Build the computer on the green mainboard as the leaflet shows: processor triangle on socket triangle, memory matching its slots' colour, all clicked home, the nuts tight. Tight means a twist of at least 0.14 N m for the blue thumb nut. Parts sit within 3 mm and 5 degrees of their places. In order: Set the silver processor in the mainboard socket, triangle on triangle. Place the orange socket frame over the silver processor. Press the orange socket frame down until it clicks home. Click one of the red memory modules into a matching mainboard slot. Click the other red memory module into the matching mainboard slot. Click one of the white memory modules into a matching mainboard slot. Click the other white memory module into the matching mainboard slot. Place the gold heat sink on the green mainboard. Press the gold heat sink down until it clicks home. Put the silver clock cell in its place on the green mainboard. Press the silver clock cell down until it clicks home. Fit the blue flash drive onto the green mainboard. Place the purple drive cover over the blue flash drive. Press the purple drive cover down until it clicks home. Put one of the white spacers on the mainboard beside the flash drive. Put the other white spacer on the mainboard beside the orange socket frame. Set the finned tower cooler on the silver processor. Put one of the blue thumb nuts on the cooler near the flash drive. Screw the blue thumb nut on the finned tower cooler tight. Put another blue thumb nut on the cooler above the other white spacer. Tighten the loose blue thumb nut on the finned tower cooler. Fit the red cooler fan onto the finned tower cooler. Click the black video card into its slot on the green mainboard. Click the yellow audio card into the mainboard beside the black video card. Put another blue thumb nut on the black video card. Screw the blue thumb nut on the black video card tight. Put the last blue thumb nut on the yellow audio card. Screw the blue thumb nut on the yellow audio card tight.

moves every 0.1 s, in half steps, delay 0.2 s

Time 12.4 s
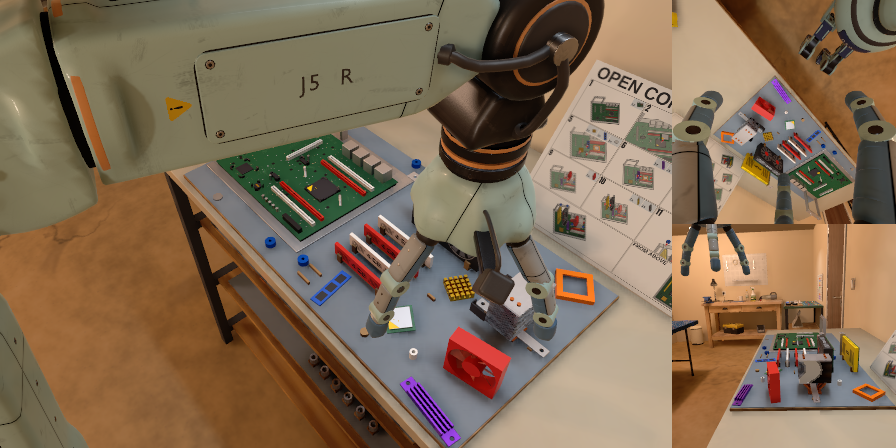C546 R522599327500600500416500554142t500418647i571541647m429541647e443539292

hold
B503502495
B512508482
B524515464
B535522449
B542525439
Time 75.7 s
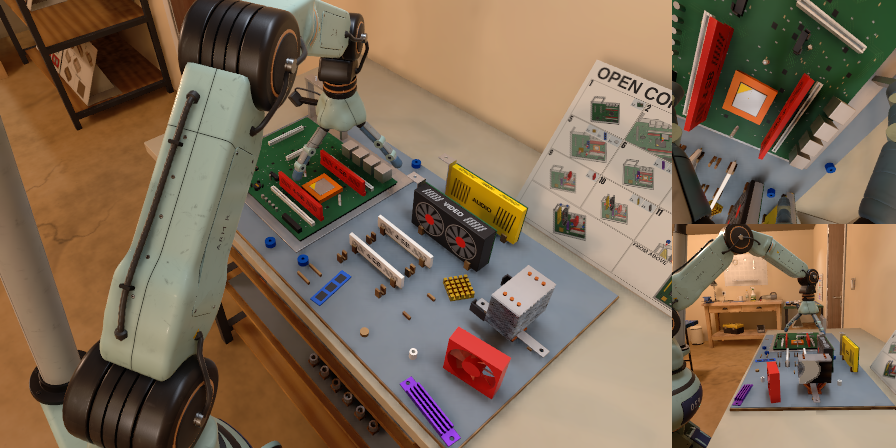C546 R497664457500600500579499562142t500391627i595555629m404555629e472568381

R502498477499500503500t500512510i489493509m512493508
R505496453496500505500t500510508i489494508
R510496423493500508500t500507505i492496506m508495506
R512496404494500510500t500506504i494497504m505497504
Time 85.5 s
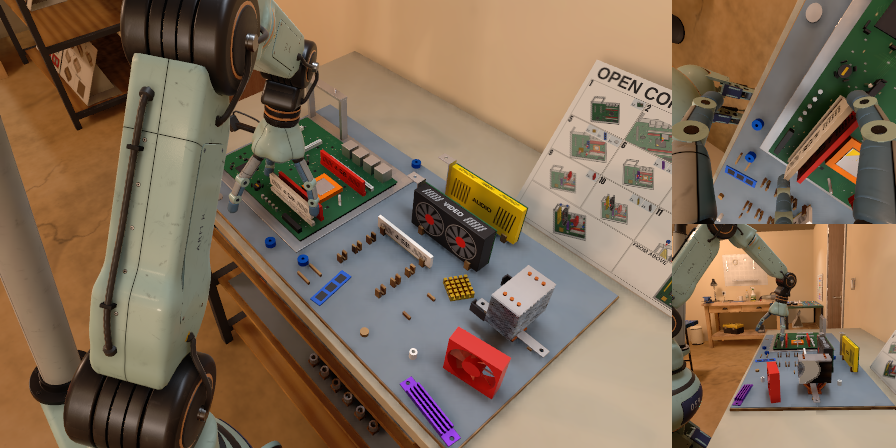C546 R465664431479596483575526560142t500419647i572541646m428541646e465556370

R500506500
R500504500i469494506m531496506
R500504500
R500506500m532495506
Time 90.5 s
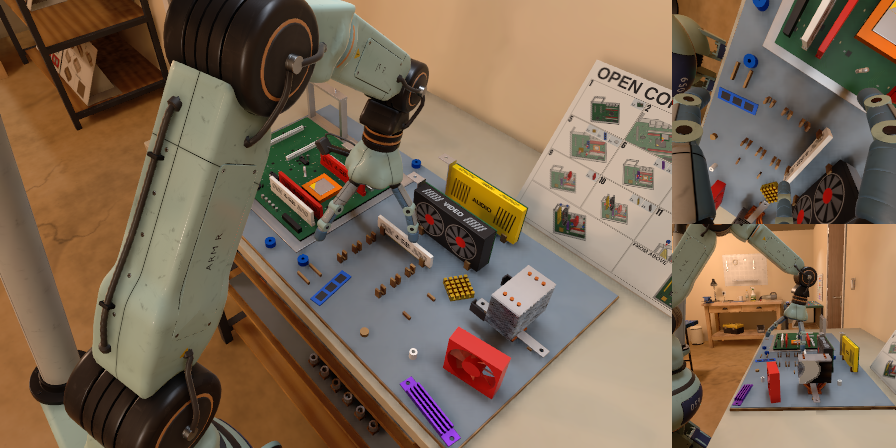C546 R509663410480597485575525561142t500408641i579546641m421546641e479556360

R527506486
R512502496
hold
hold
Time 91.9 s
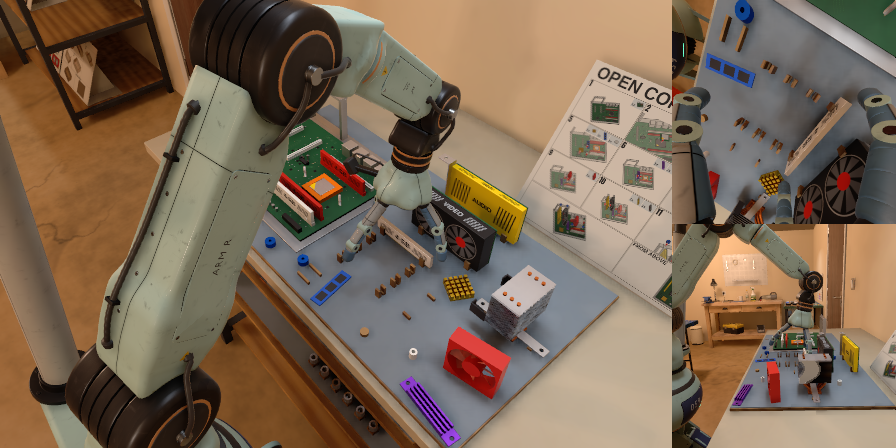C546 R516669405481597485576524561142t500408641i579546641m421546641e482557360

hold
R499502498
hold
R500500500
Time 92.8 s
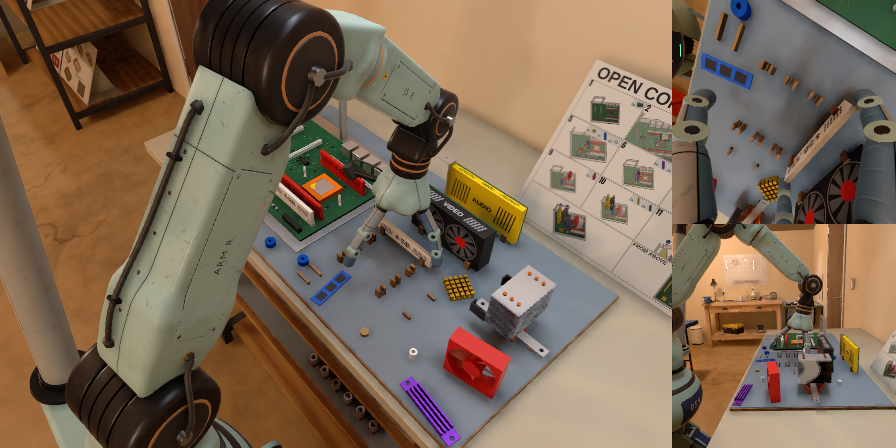C546 R515670405481597485576524561142t500414645i574543645m425543645e482558361

Rt500503501i499500500m501500500
Rt500500499i498499501m502499501
Rt500505501i488494504m511494505
Rt500515504i475486507m525486508
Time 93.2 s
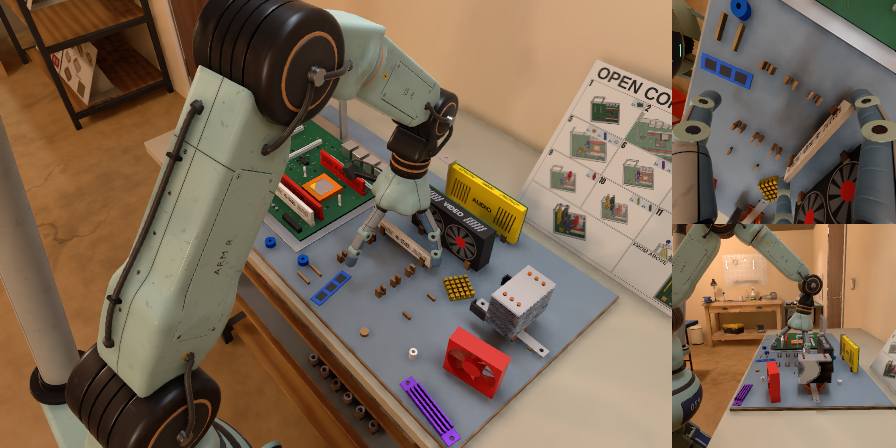C546 R515670405481597485576524561142t500417646i574542645m425542644e482558361

Rt500526505i461478507m539478507
Rt500496499i498501501m503500501
Ri498503501m503503501
hold
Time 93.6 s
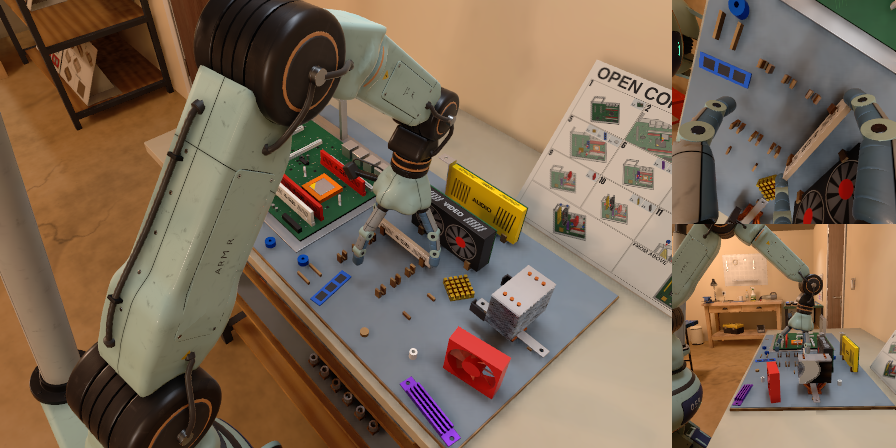C546 R516670406481597485576524561141t500429649i573538646m427538646e482558361

Ri495502501m505502501
Ri494501502m506501502
R500500500i494500502m507500502
R500490500i493500502
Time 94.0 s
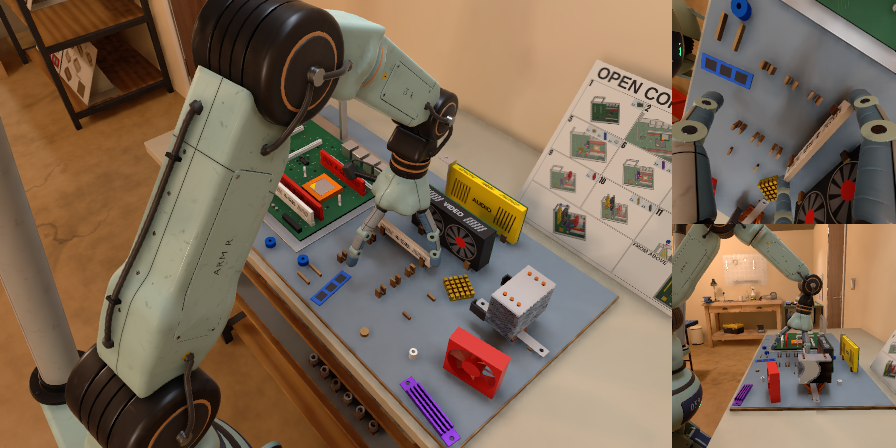C546 R515670405481597485576524561142t500419646i574542645m426542645e482558361

R500478500m508499503
R501470502i492499503m508498503
R498466505i491498503m509498503
R489464523m509498504
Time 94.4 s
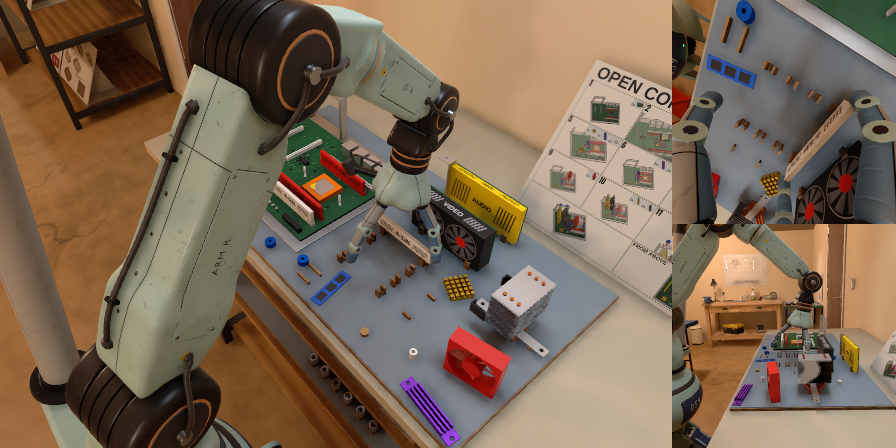C546 R515666405481597485576524561142t500419646i573542645m427542645e481556359

R478464545i490498504m510498504
R466466569i490498504m511497504
R459472588i489497504
R455478597i488497504m512497504
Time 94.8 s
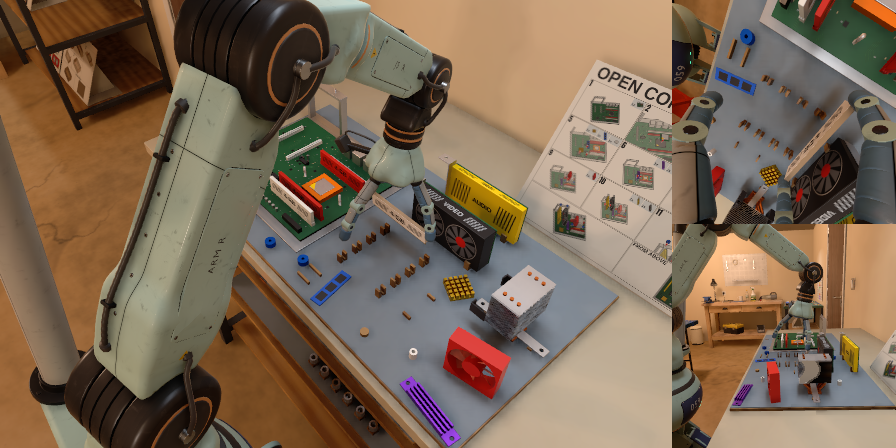C546 R511658415481597485576524561142t500419646i573542645m427542646e479556361

R453486598i487497504m512497504
R453496598i487497504
R456506594i486497504m513497504
R459516586
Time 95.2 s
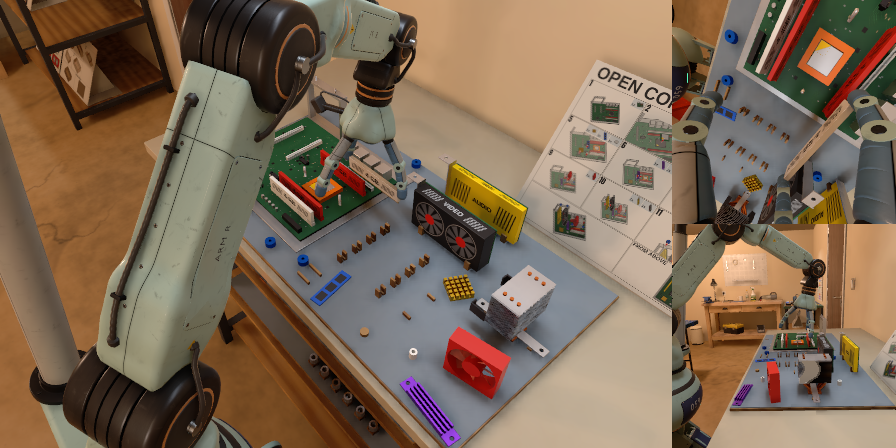C546 R501655436482597484576524561142t500419646i573541646m427541646e477563373

R465524572i486497504m514498504
R476526550m515498504
R486522530502502499500i485497504
R496512513i484498505m516498505
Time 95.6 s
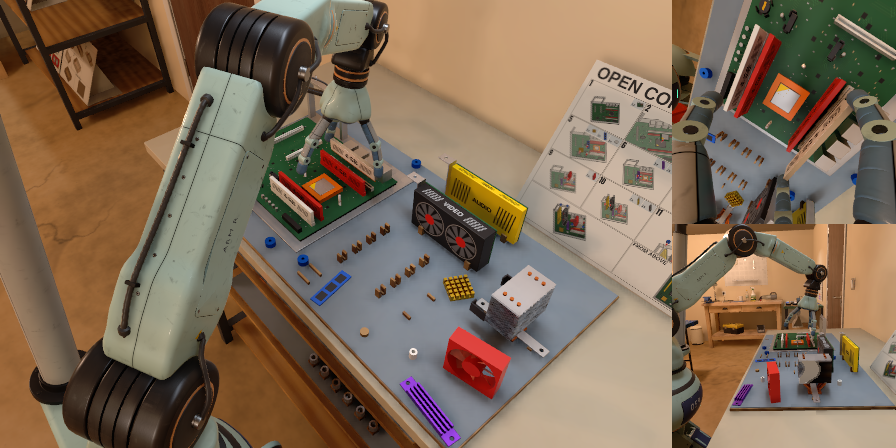C546 R493660453482597484576524561142t500419646i573540646m427540646e475573384

hold
R500500500m517498505
Ri483498505
Rm518498505
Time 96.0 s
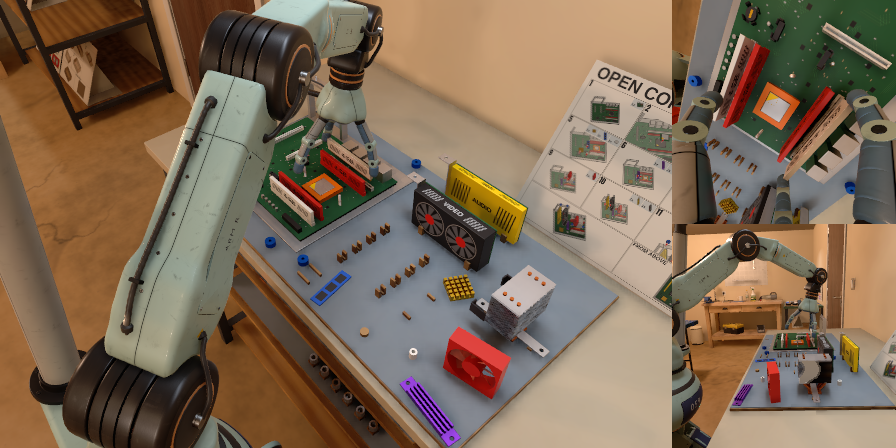C546 R493661454482597485576524560142t500419646i573541646m428541646e475574385

Ri482498505
Ri481498505m519498505
hold
Ri480498505
Rm520498505
hold
R500500500499500503500i479497505m521498505
R501498502i479497506
R504498503497500504500i478497506m522498505
R505500502496498505500
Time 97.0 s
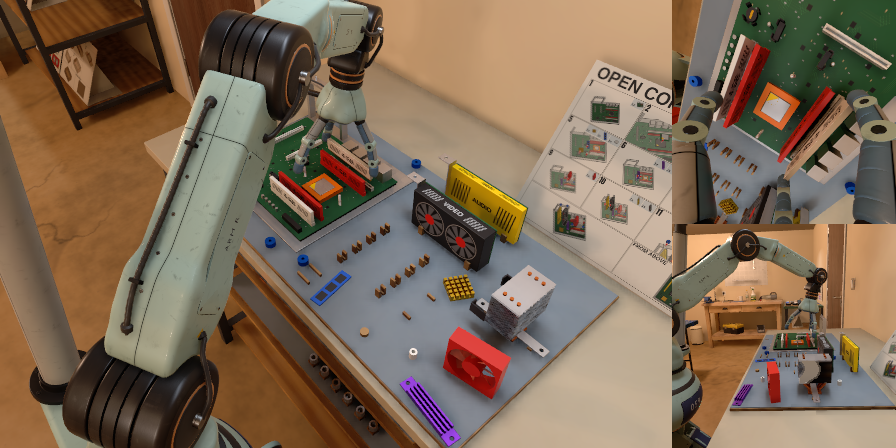C546 R493661454481597485576525560142t500419646i572541646m428541646e476574386

R505500502496498505500i477497506
Ri476497506m522497505
R500500500m523497505
Ri475496506
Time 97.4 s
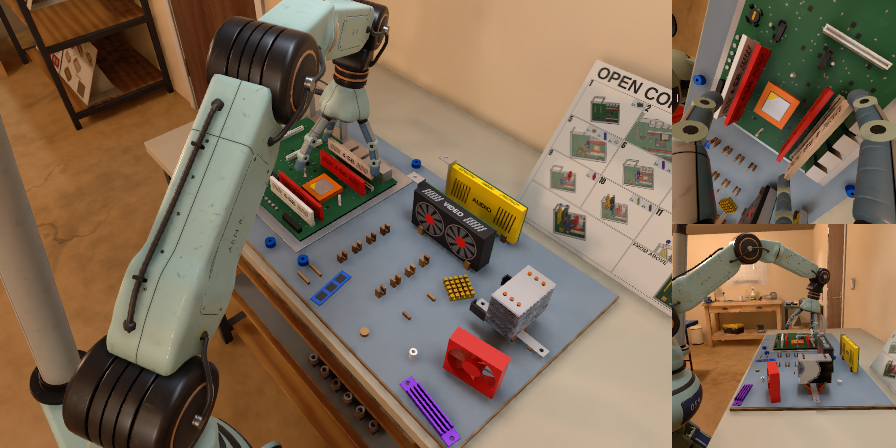C546 R494661454478596482575528560142t500419646i573541646m428541646e477577387

hold
Ri474496506m524497505
Rm524497506
Ri473496506
Rm525497506
R500504500502502499500i473496506
R499508498m526496506
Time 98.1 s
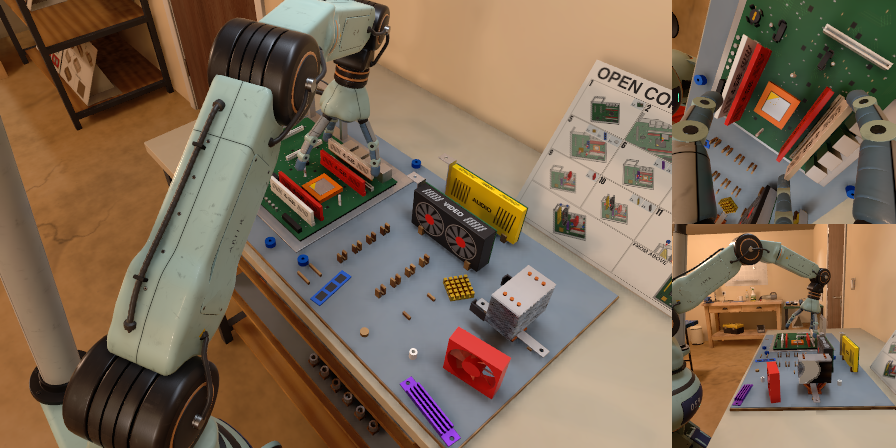C546 R493661454478596482575528560142t500419646i572541646m428541646e477577387

R500510500i472496505m527496506
R500510500
R500510500m528496506
R500508500i472496506
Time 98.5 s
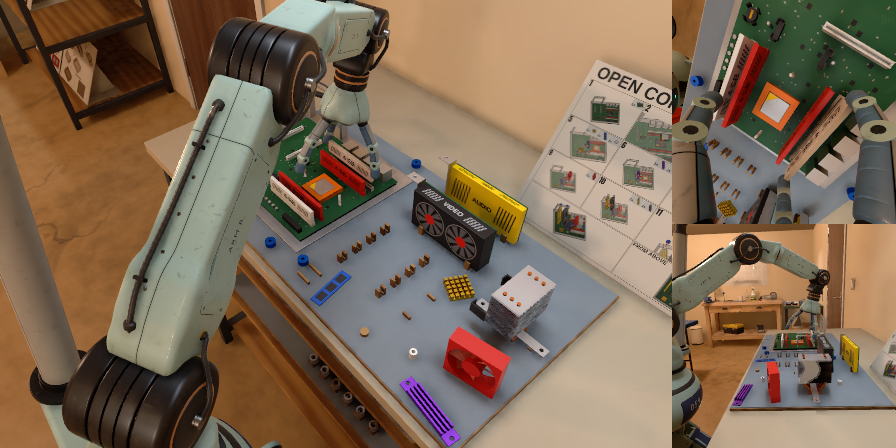C546 R493663454478596483575528560142t500419646i571540646m427541645e477577387

R500508500m529496506
R500508500i471497506
R500508500
R500508500m530495506
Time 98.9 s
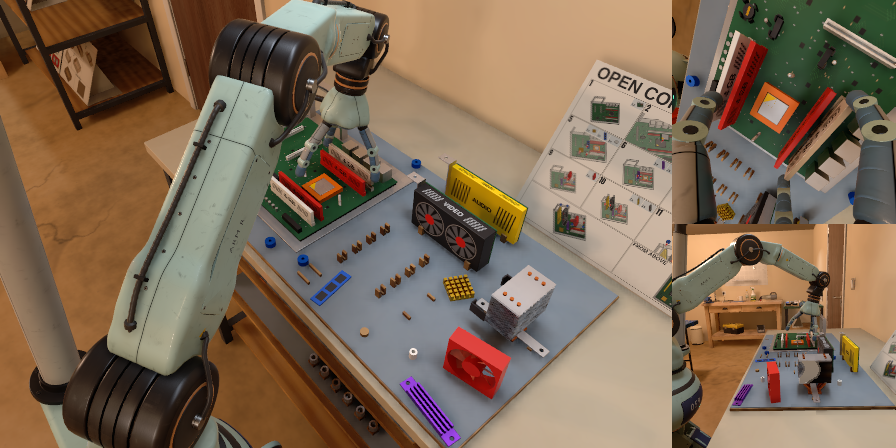C546 R493665454478596483575528560142t500419646i572541646m428541646e477577388

R500506500i470496506
R500500500m531495507
Ri469496507
Rm531495507
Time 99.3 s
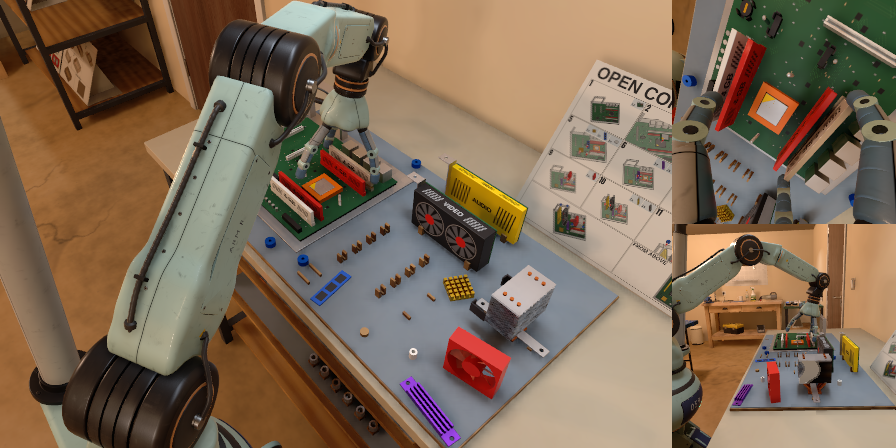C546 R493665454479596483575527560142t500419646i572541646m428541646e477578388

Ri468496507m532495507
hold
Ri467496506
Rm533495506
hold
Ri466495506m534495506
R497500499
Ri465495506
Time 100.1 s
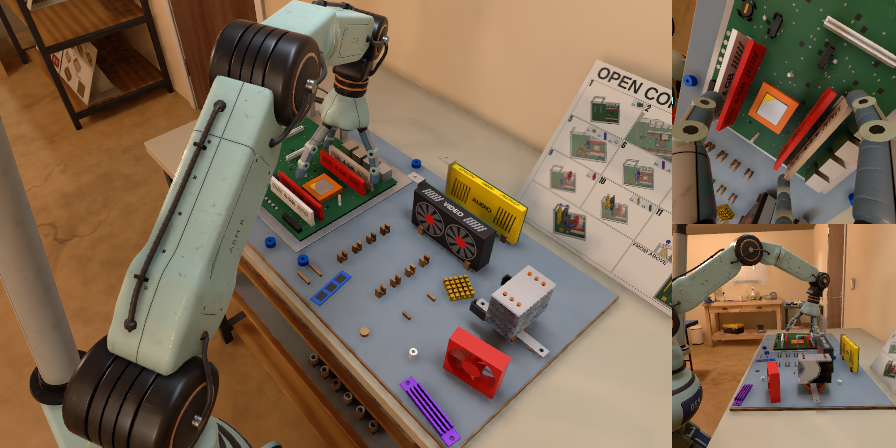C546 R493665454479596483575527560142t500419646i572541646m428541646e477578388

R498500501m534495506
R499500503m535494506
R502502504
Ri464495505
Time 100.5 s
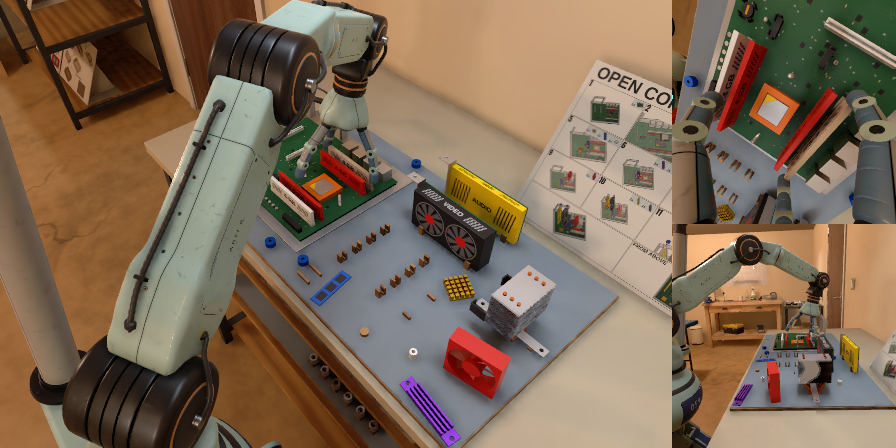C546 R493665454479596483575527560142t500419646i572541646m428541646e477577388

R503500501m536494506
R503500501i464495505
R504500498i463495506
R503500496m537494506
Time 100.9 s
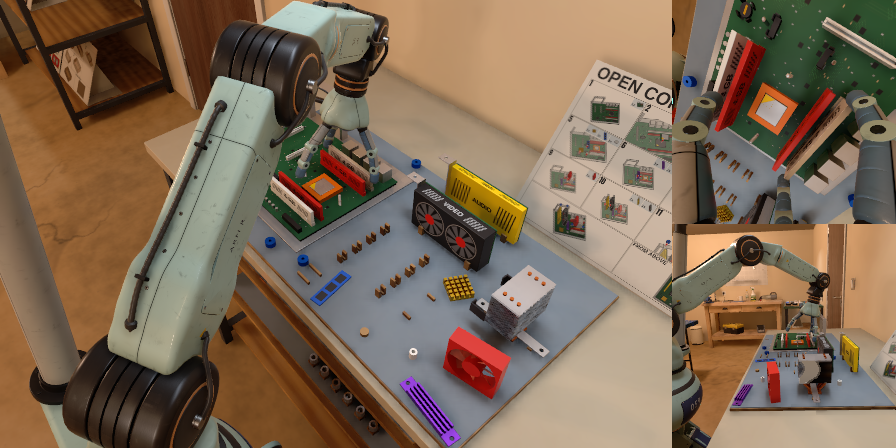C546 R493665454478596483575528560142t500419646i572541646m428541646e477578388

R500500496
R498502496i462495506
R496502497i461495506m537494505
R497500499
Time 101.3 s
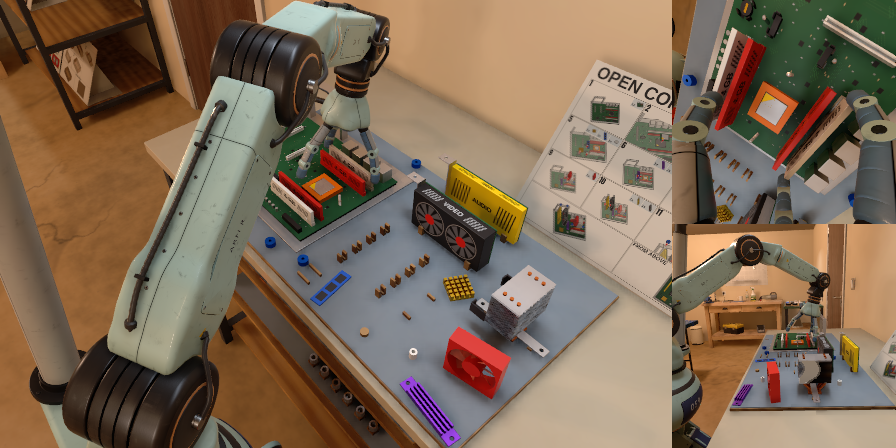C546 R493665454478596483575528560142t500419646i572541646m429541646e477578388

Rm538494505
R501500502i460495506
Rm538494506
Ri459495506
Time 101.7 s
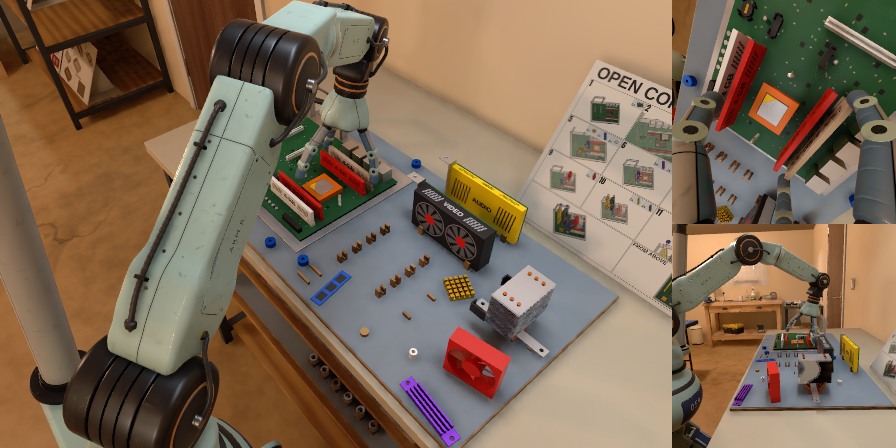C546 R493665454478596483575528560142t500419646i572541646m429541646e477578388

Rm539494506
hold
Ri458495506
R500492500m540494506
R500480500498500501500i458494506
R500476500i457494506
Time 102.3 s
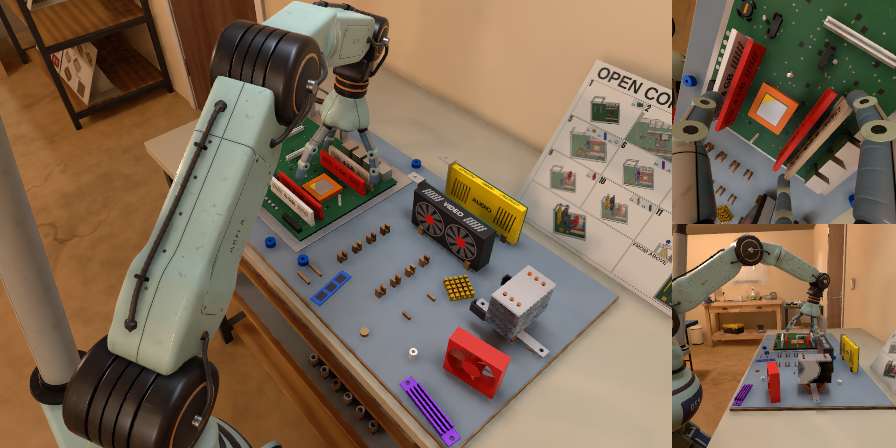C546 R493664454478596483575528560142t500419646i572541646m428541646e477578388

R500480500
R501486502m541494506
Ri457494505
Ri456494505m542494506
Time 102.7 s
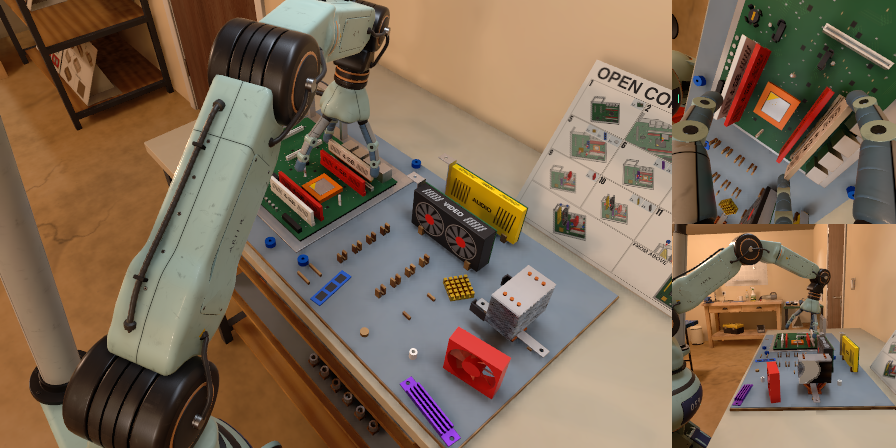C546 R493660454478596482575528560142t500419646i572541646m428541646e477577387

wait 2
Rm543494506
Ri455494505
Rm543493506
Rm544493506
Ri454494505
hold
R500504500i454493505m545493506
R497508499501500497500
R497510499
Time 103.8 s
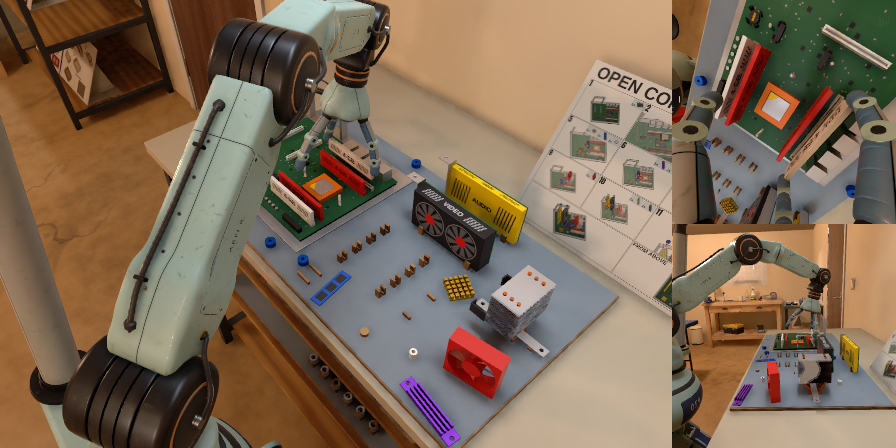C546 R493661454478596482575528560142t500419646i571541646m428541646e477577387

R500508500i453493505m546493505
R500508500
R500508500
R500510500i452493505m547493505
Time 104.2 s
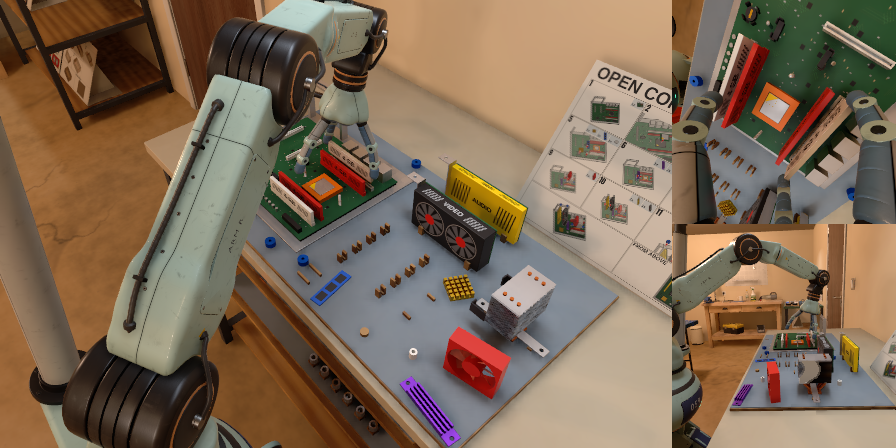C546 R493663454479596482575527560142t500419646i571541646m428541646e476577387

R500510500
R500508500
R500508500m548492505
R500506500i451492505
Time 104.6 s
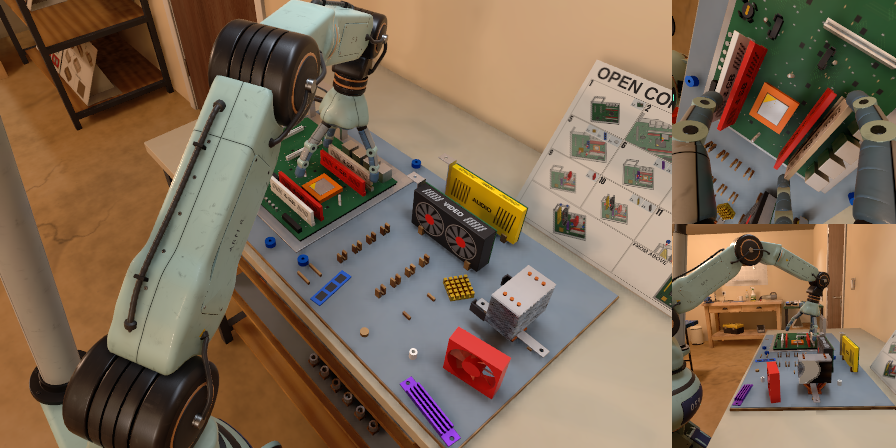C546 R493665454479596482575527560142t500419646i571541646m428541646e477578388

R500504500
R500504500m549492505
R500504500
R500506500
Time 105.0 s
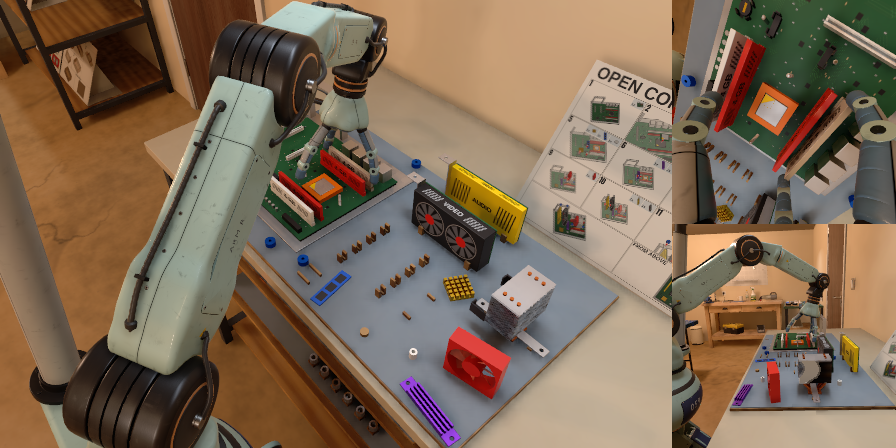C546 R493666454479596483575527560142t500419646i571541646m428541646e477578388

R500506500i451493505m550492505
R500500500
hold
hold
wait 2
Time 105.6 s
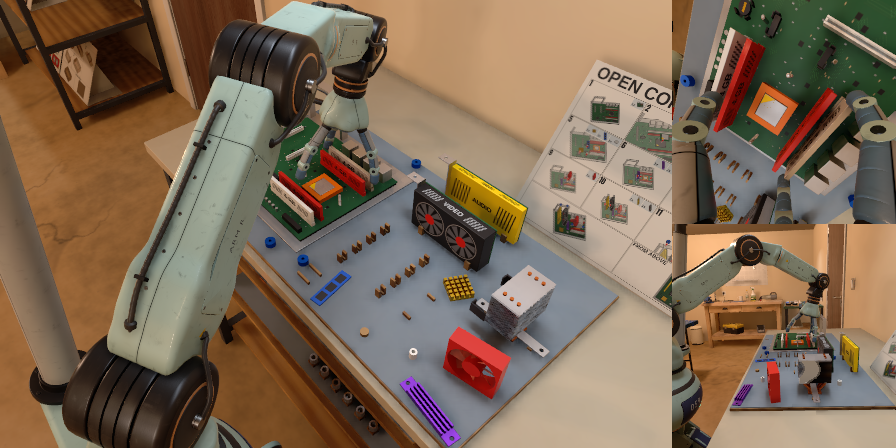C546 R493666454479596483575527560142t500419646i571541646m428541646e477578388

hold
R500502500
R500506500
R500510500
R500512500i450493504m550493504
R500514500
R500516500
R500518500m550493504
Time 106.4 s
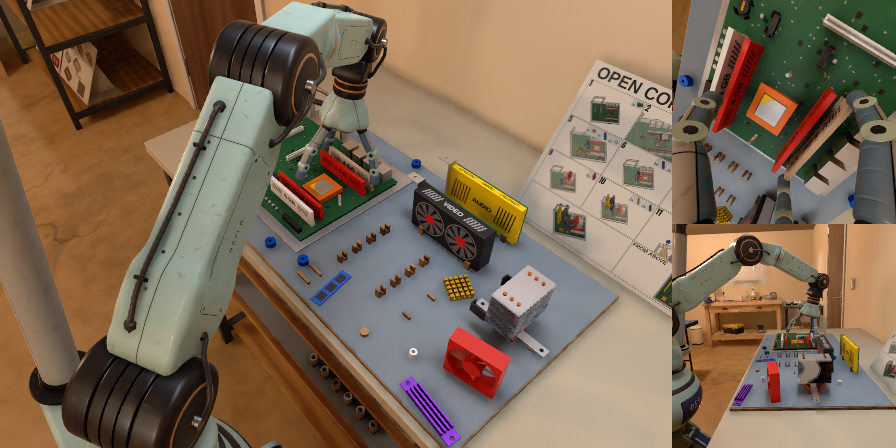C546 R493666454480597484576526560142t500419646i572541646m428541646e477578388

hold
Rm550494504
Ri449494504
hold
R499512498t500492496i458500504m542500504
R499506498i459501504m541501504
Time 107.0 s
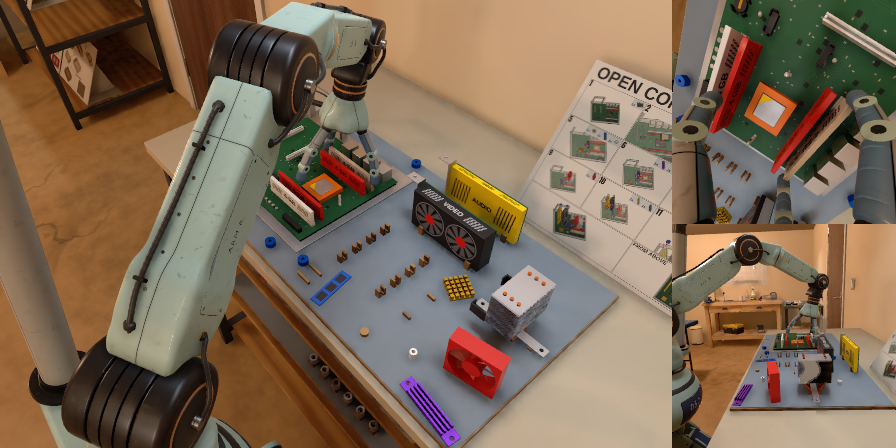C546 R493667454480597484576525560142t500419646i572540646m429540646e477577388

R499502498i460501504m539501504
Ri461501504m538501504
R503504501i462501505m536501504
Ri464501504m535501504
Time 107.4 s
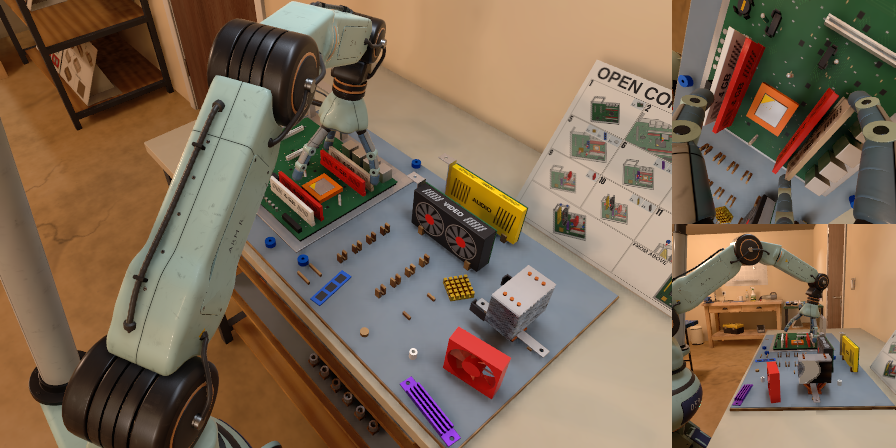C546 R493666454480596483576526560142t500411643i572543645m429543645e477577388

Ri465501504m534501504
Ri466501504m532501504
Ri467501505m531501504
Ri468502505m530501504
Ri469502505m528502504
R504500503i471502505m527502504
R504494503i472502505m526502504
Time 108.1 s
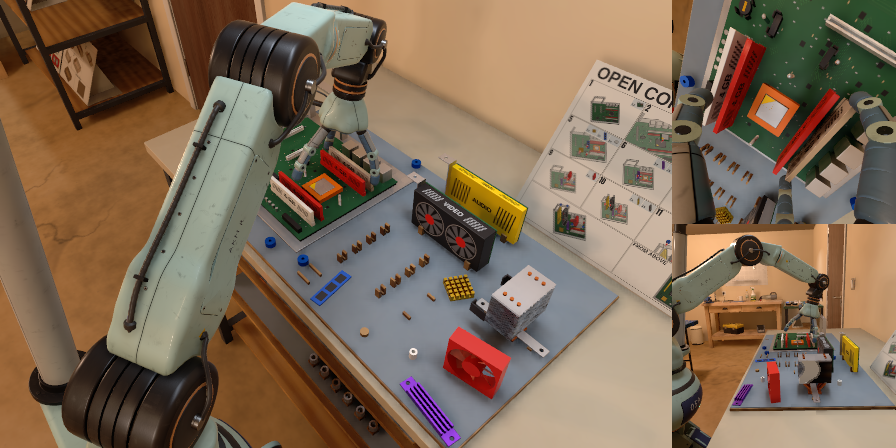C546 R493667454479596483575527560142t500411642i572544644m428544644e477578388

R503486501i473502505m525502505
R504478503i474502505m523502505
R505472502i475501505m522502504
R505468502i477501505m521501504
R503470501i480502504m518502503
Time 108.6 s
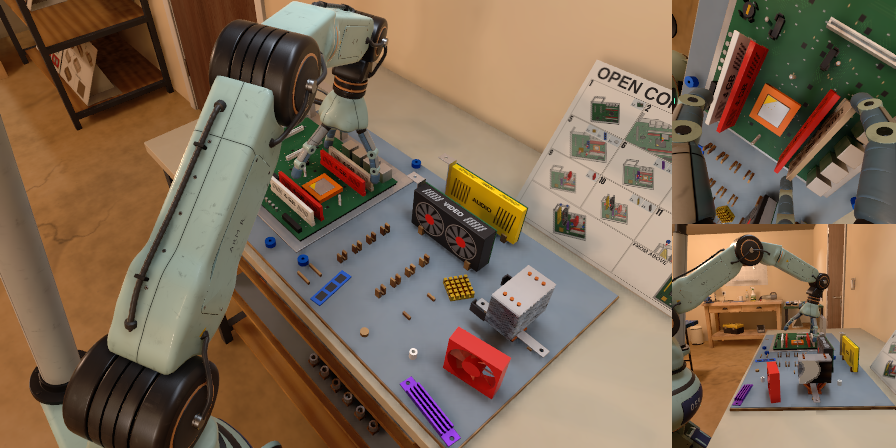C546 R493664454478596482575529560142t500411642i571546644m429546644e477577388

R499480503i511501498m487498498
R498488501i523500495m477498495
R500494500i523499494m478498495
Ri515498495m487500496
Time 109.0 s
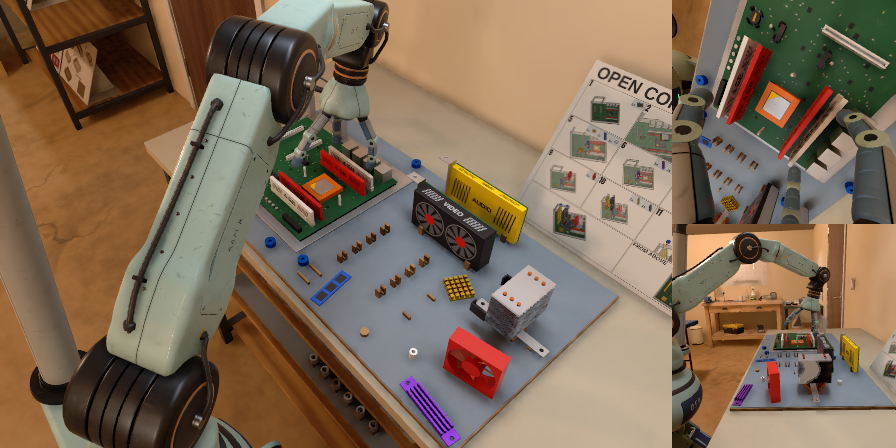C546 R493659454479596483575527560142t500411643i562547647m436545647e476576387

R500500500i508498497m494500498
hold
hold
hold
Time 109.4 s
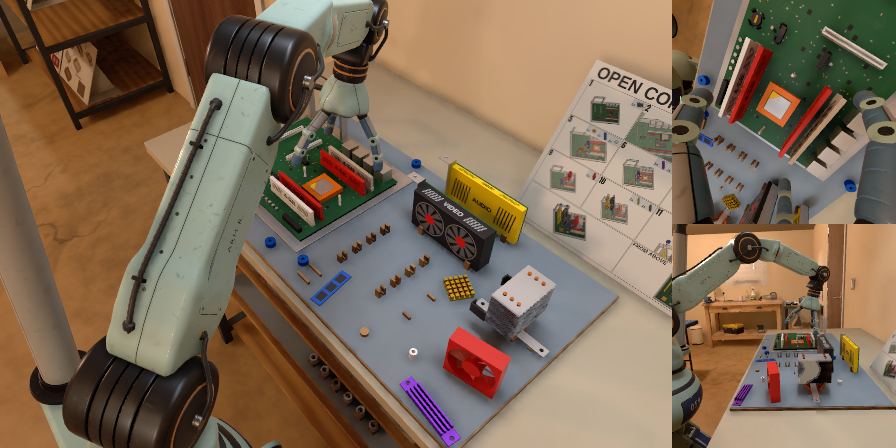C546 R493658454479596482575527560142t500411642i576545643m423545643e476576387

Rt500502501i498499501m502499501
Rt500505503i496498503m504498503
Rt500506504i494497504m506497504
Rt500505503i495497503m505497503
Ri497498502
hold
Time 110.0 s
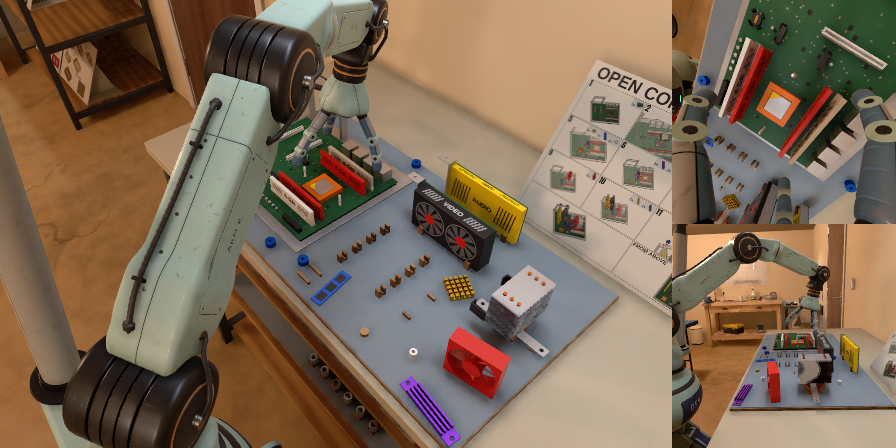C546 R493658454479596483575527560142t500416646i572542646m427542646e476576387

hold
hold
R507494492503490501500t500512500i489494500m510494500
R515490481505480502500
R526486467508466503500t500510500i491494500m509494500
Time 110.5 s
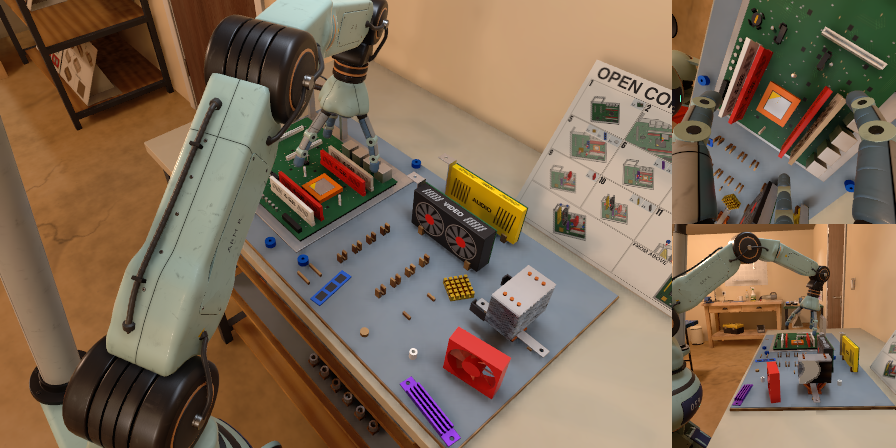C546 R494658454479596483574527562142t500421647i569540647m431540647e476575386

R534484456513452504500t500507500i491495500m509495500
R536482452515446503500t500506500i490494500m510495500
R540480451513444504500t500505500i490495500m510495500
R540480451513442503500t500506500i491495500m509495500
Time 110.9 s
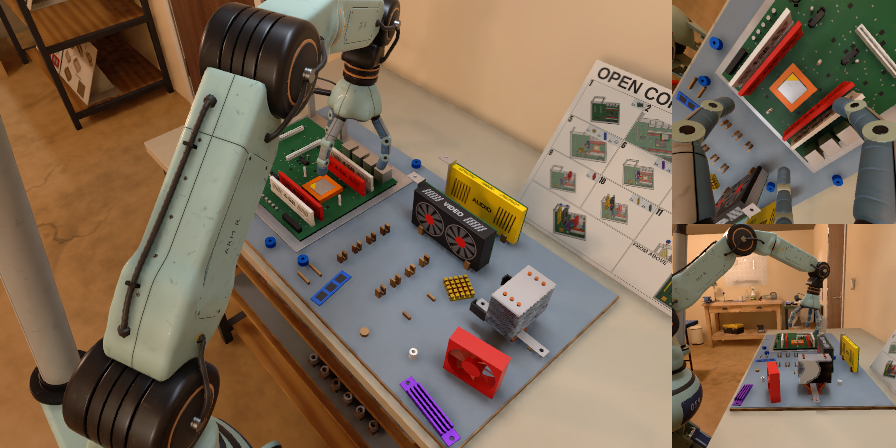C546 R501655445482597485549522585113t500434647i555532647m445532647e477568378

R540480451513442503500t500507500i490494500m509494500
R539480449511442503500t500508500i490494500m509494500
R539482449512444501500t500508500i490494500m510494500
R540484451512442501500t500508500i490494500m510494500
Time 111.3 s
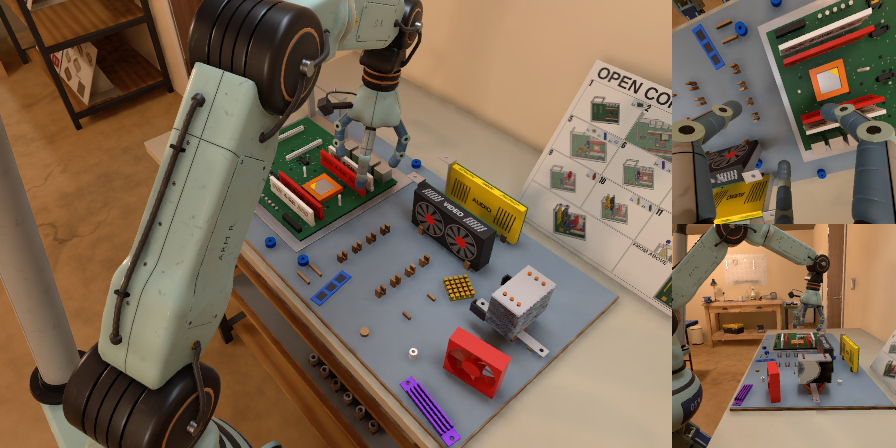C546 R509650434485598488507513599090t500442647i543525647m456526647e478561370

R538486451510442502500t500508500i495497500m510495500
R540488451509442500500t500508500i495497500m505498500
R540490451509442500500t500511500i496498500m504498500
R539492449509442500500t500504500i498499500
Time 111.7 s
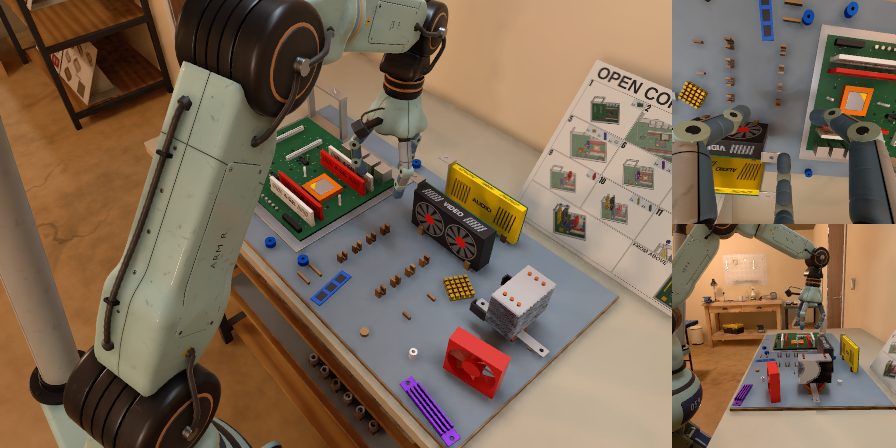C546 R518647423489599491464504593069t500452647i535520647m466520647e478556361

R539492449508442498500t500509498i487492496m513492496
R540494451508442498500t500505500i499499500m501499500
R539498449508442498500t500511498i488493497m511493497
R539500449507442496500t500501500i505503501m494503501
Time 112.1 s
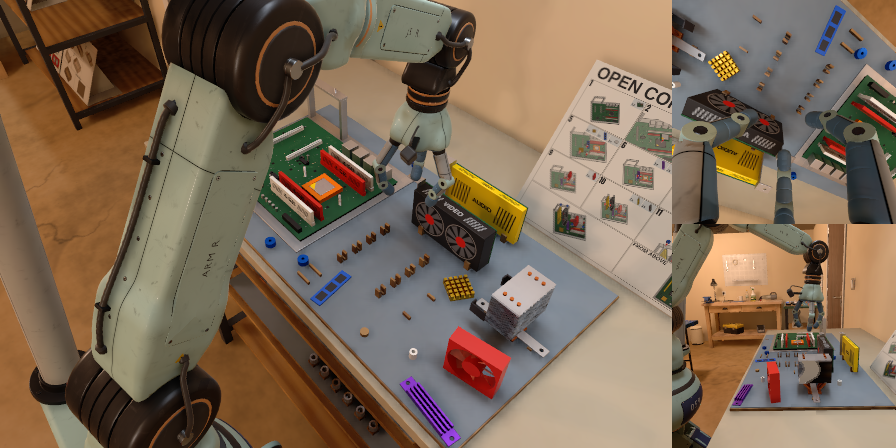C546 R528646410493600494423498564051t500462646i528516646m473516646e478552354

R540502451505442497500m495503501
R540508451505440497500t500497501
R540514451504442495500
R538520451504442495500
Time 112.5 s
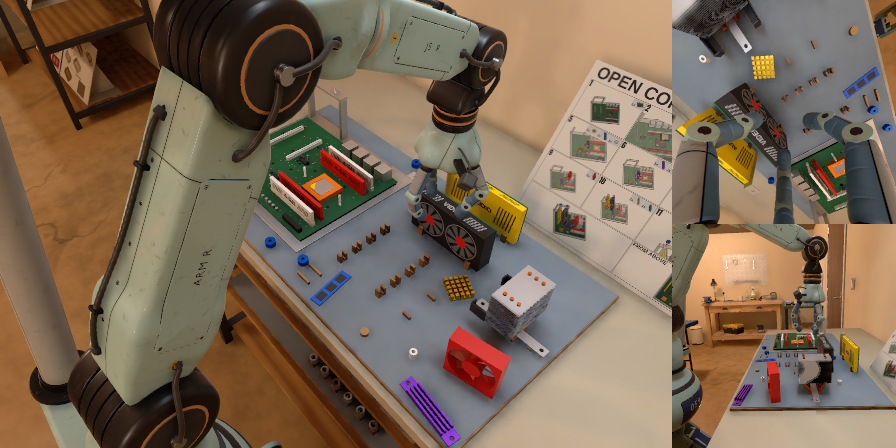C546 R536646401496600497405497530056t500463646i531518646m469518647e478551349

R536528452504444495500
R532542461503454496500
R523556470501466497500
R513568482501480497500
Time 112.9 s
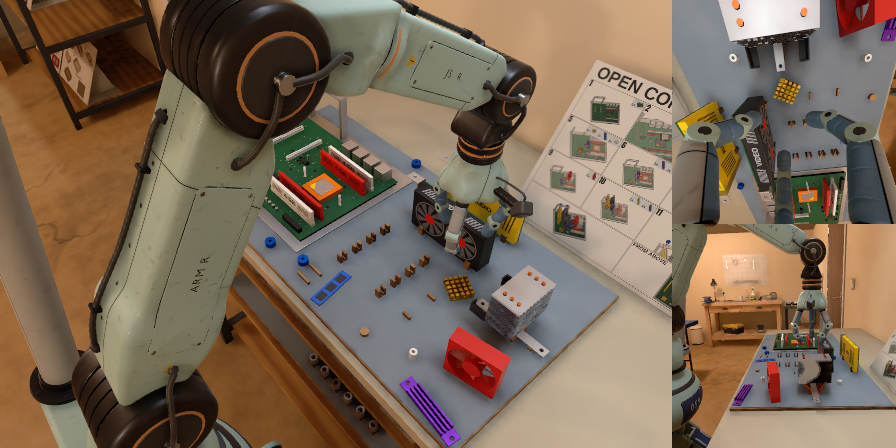C546 R544653391499600499401499490057t500463646i532518646m468518647e481551347

R507568492501490497500
R503556496
R500540500
R500520500
